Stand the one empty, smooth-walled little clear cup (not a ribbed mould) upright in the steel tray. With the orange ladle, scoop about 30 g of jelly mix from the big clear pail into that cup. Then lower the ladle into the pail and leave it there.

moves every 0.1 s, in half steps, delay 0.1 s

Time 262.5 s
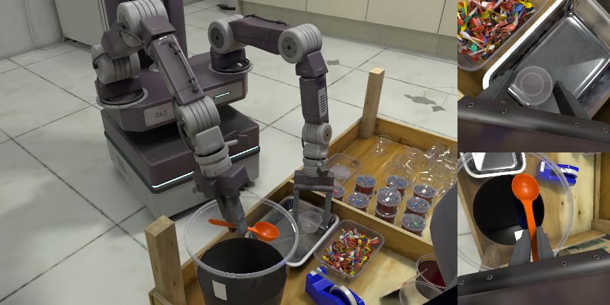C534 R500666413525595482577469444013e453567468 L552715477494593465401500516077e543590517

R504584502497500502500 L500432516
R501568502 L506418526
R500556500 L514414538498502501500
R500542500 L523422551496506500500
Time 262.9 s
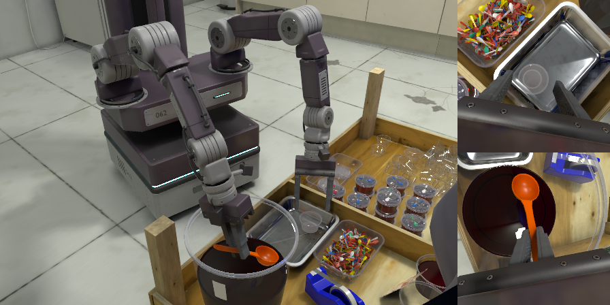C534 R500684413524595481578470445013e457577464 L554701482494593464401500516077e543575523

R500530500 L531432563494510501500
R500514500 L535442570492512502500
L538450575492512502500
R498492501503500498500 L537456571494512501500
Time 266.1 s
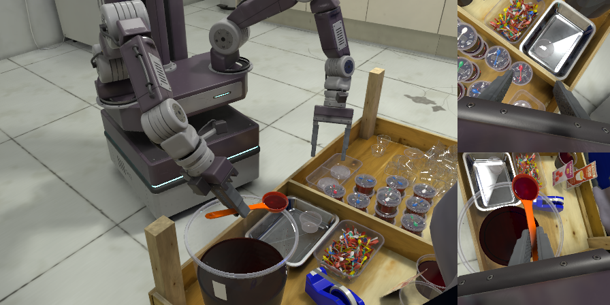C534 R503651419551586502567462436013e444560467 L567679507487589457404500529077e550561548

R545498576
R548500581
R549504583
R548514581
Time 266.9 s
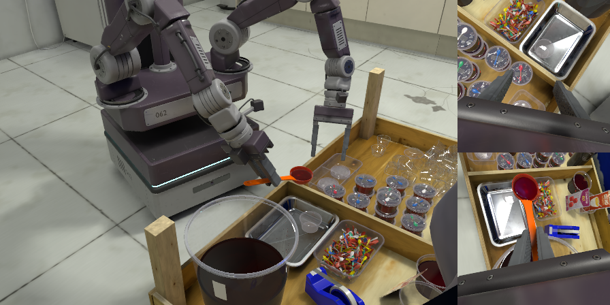C534 R524659453551586502567462436013e458555482 L567679507487589457404500529077e550561548

R538560568500502500500
R529560557501506497500
R518558545501510497500
R507558531499512498500
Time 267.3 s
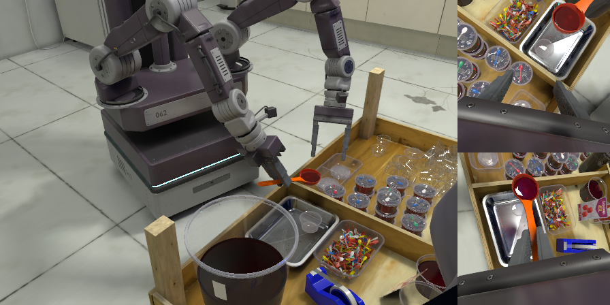C534 R532672466551586501565462434013e468562486 L567679507487589457404500529077e550561548

R499558522500514500500
R494558513500516500500
R493558511499516498500
R492558507499514498500
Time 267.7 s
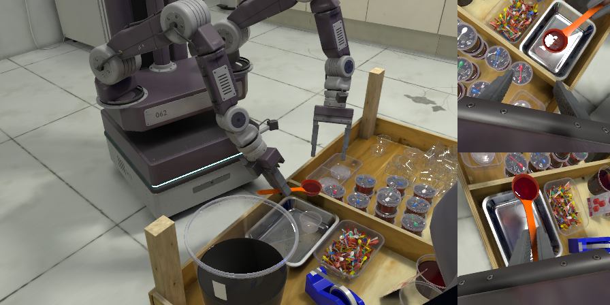C534 R531685471551586496558462428013e474570487 L567679507487589457404500529077e550561548

R495556503500510500500
R498548504502508499500
R498536504504508500500
R495522508510512501500
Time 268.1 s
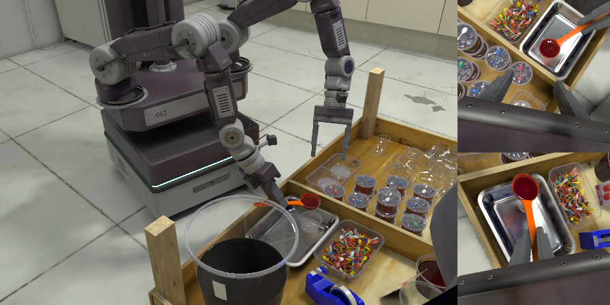C534 R530697472550586492552463423013e478579487 L567679507487589457404500529077e550561548

R493510511515516502500
R493504516521522504500
R492502518525528504500
R493502520525530504500
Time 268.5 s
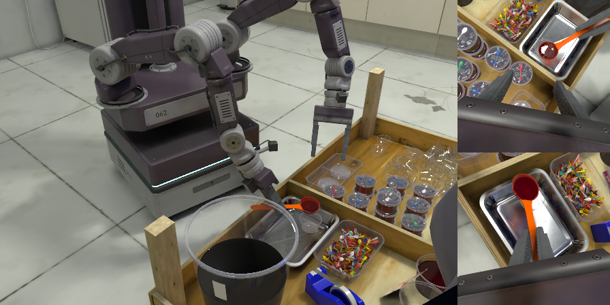C534 R529700475548588497541474413013e478580487 L567679507487589457404500529077e550561548

R493502520525528504500
R496500521527528503500
R496498521527528503500
R499498522526528505500
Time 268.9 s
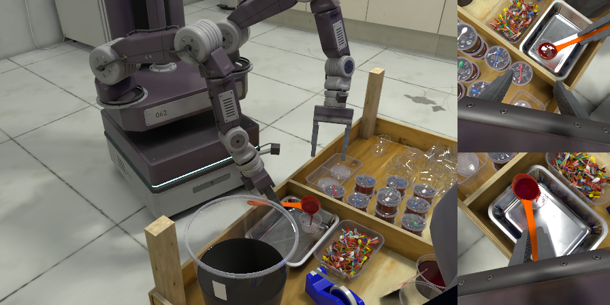C534 R528700479545589504522493403013e478580487 L567679507487589457404500529077e550561548

R501498521526530505500
R500496519527530503500
R501496518527530503500
R502496520528528504500
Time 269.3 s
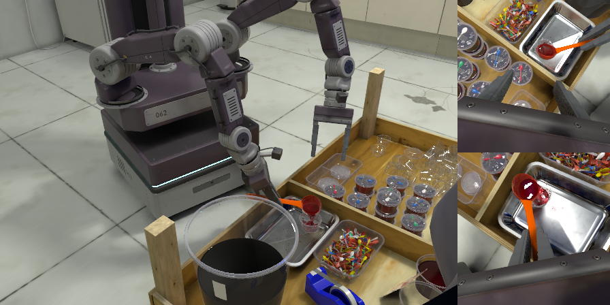C534 R528700483544589512500513401013e478580486 L567679507487589457404500529077e550561548

R504494519526528505500
R505492516525530504500
R507492516525530504500
R506492515527530503500
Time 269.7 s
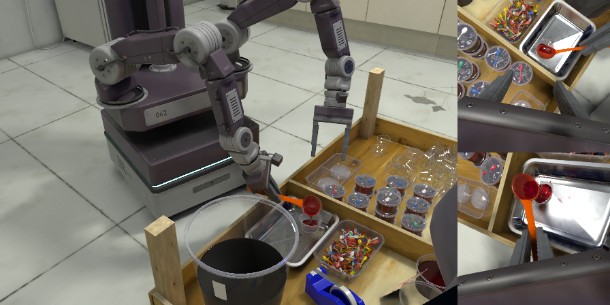C534 R529699487544587519478531407013e478581486 L567679507487589457404500529077e550561548

R506490515527528503500
R508488514525528504500
R510488513526528505500
R512488512525528504500
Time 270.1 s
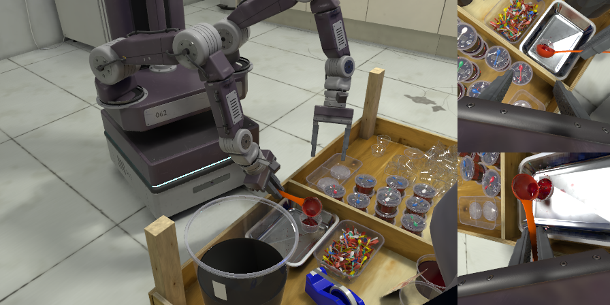C534 R531697490547584526459547422013e477582485 L567679507487589457404500529077e550561548

R511486510527530503500
R511484510527530503500
R511484507525528504500
R513484506525528504500
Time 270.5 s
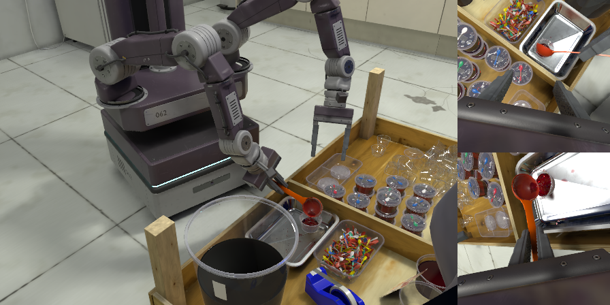C534 R533695493551580532443559444013e477582484 L567679507487589457404500529077e550561548

R512482505525528504500
R514482503525528504500
R514482503525528504500
R511486503521522504500
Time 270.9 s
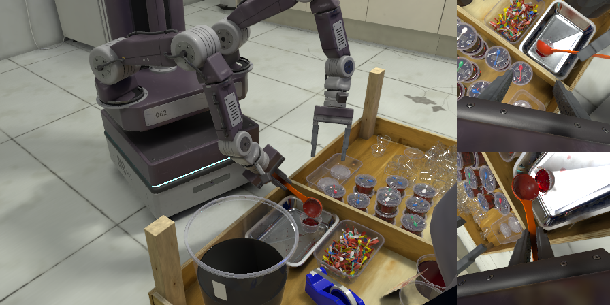C534 R536691493556575535431566469013e476582483 L567679507487589457404500529077e550561548

R507490500515516502500
R504494500509510499500
R502496499
hold
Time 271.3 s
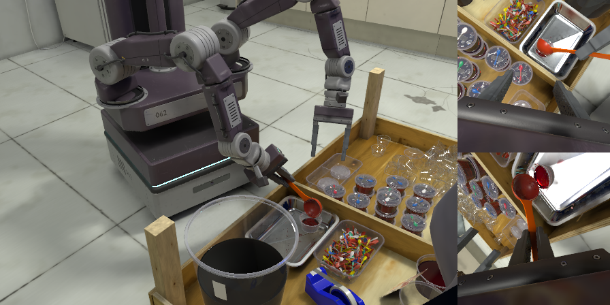C534 R538690494559572537428567483013e476582482 L567679507487589457404500529077e550561548

hold
hold
hold
hold
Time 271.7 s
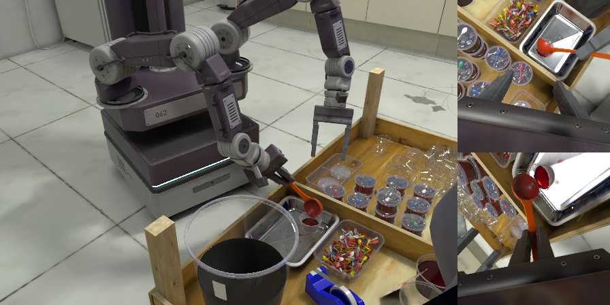C534 R538690494559572537428567483013e476582482 L567679507487589457404500529077e550561548

hold
hold
hold
hold
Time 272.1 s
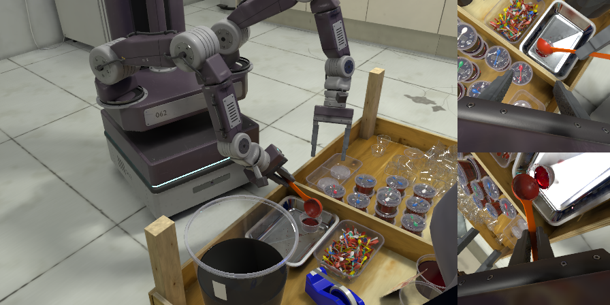C534 R538690494559572537428567483013e476582482 L567679507487589457404500529077e550561548

hold
hold
hold
hold
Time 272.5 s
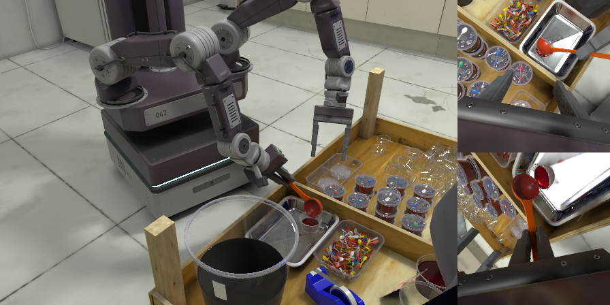C534 R538690494559572537428567483013e476582482 L567679507487589457404500529077e550561548

hold
hold
hold
hold
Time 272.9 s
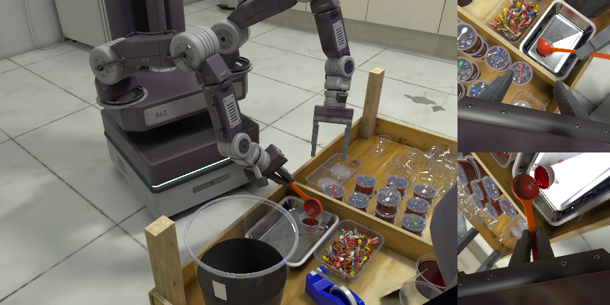C534 R538690494559572537428567483013e476582482 L567679507487589457404500529077e550561548

hold
hold
hold
hold
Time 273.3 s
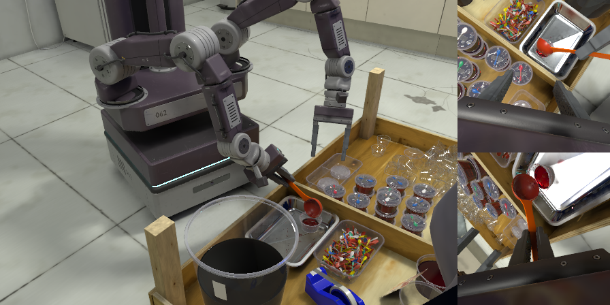C534 R538690494559572537428567483013e476582482 L567679507487589457404500529077e550561548

hold
hold
hold
hold
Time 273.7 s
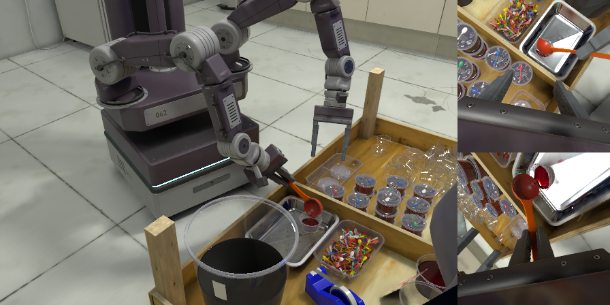C534 R538690494559572537428567483013e476582482 L567679507487589457404500529077e550561548

hold
hold
hold
hold
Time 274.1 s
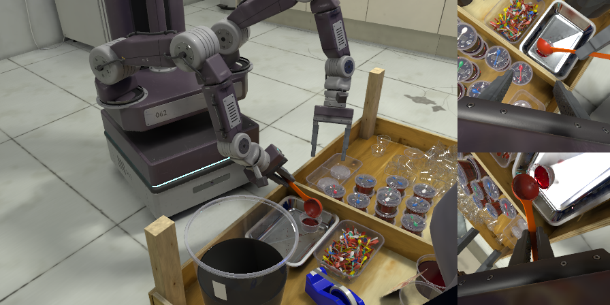C534 R538690494559572537428567483013e476582482 L567679507487589457404500529077e550561548

hold
hold
hold
hold
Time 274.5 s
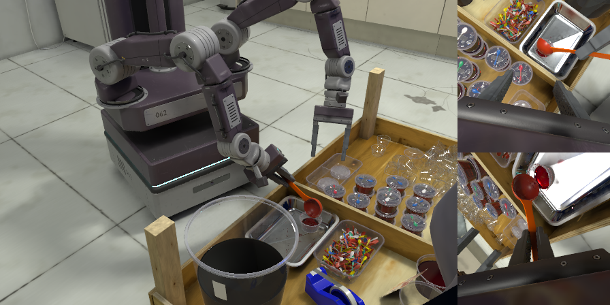C534 R538690494559572537428567483013e476582482 L567679507487589457404500529077e550561548

hold
hold
hold
hold
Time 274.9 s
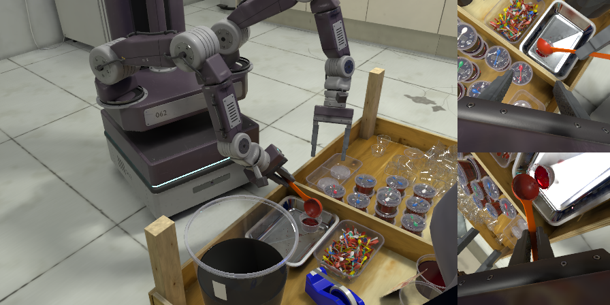C534 R538690494559572537428567483013e476582482 L567679507487589457404500529077e550561548

hold
hold
hold
hold
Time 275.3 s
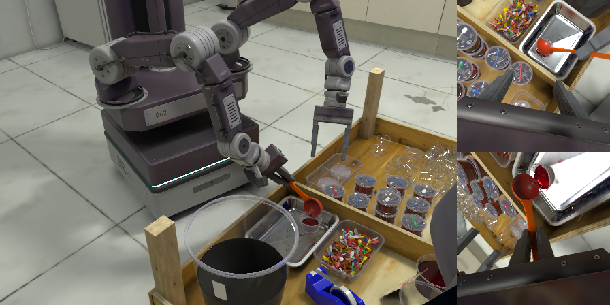C534 R538690494559572537428567483013e476582482 L567679507487589457404500529077e550561548

hold
hold
hold
hold
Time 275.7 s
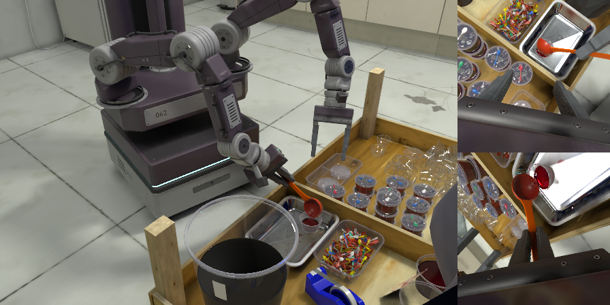C534 R538690494559572537428567483013e476582482 L567679507487589457404500529077e550561548

hold
hold
hold
hold
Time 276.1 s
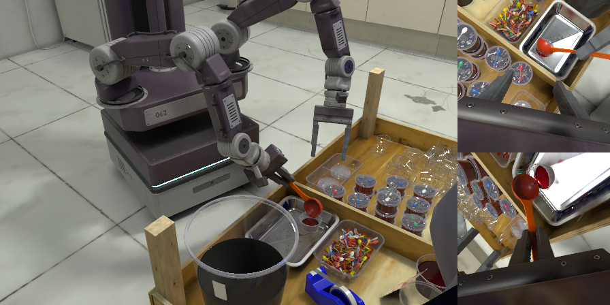C534 R538690494559572537428567483013e476582482 L567679507487589457404500529077e550561548

hold
hold
hold
hold
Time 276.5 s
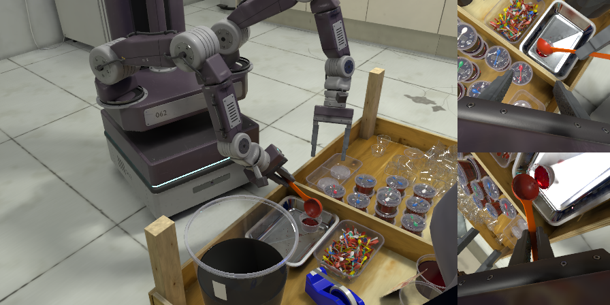C534 R538690494559572537428567483013e476582482 L567679507487589457404500529077e550561548

hold
hold
hold
hold
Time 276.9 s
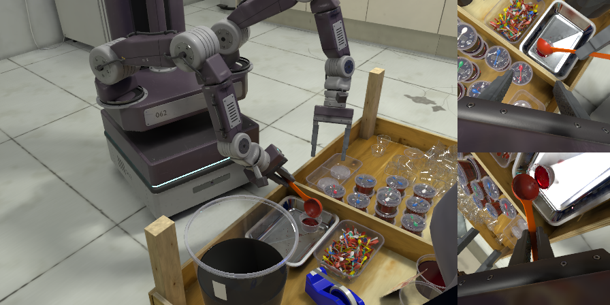C534 R538690494559572537428567483013e476582482 L567679507487589457404500529077e550561548

hold
hold
hold
hold
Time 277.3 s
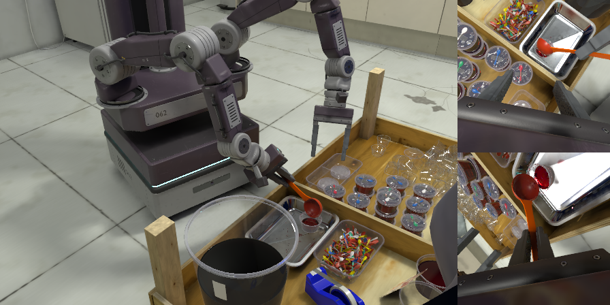C534 R538690494559572537428567483013e476582482 L567679507487589457404500529077e550561548

hold
hold
hold
hold
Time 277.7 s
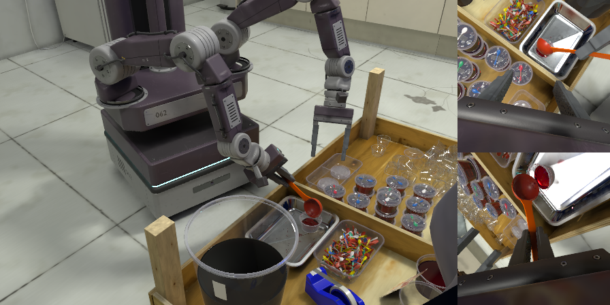C534 R538690494559572537428567483013e476582482 L567679507487589457404500529077e550561548

hold
hold
hold
hold
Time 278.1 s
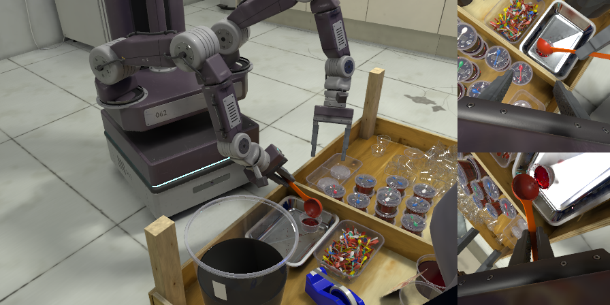C534 R538690494559572537428567483013e476582482 L567679507487589457404500529077e550561548

hold
hold
hold
hold
